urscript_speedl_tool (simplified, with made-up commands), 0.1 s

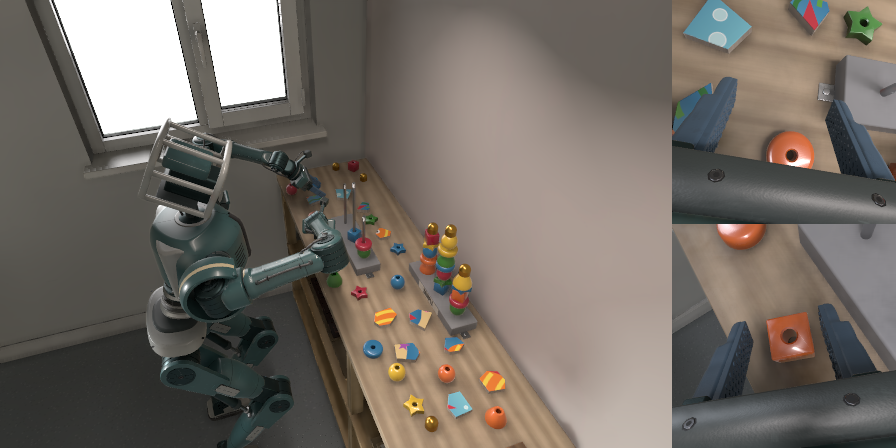R -82 1095 1326, 3 72 69, 100 0 -4, 52. L -91 1046 1517, 67 72 18, 26 0 -97, 70. Base. Camera 1166, -2 63 78, 100 3 0

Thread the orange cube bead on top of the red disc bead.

right: speedl(in_tool([-0.053, -0.003, 0.070, -0.06, 0.00, 0.06]), a=5)
right: rq_move(134)
left: speedl(in_tool([0.038, 0.035, 0.058, -0.30, 0.01, 0.30]), a=5)
left: rq_move(92)
set_base([0.000, 0.000, 0.00])
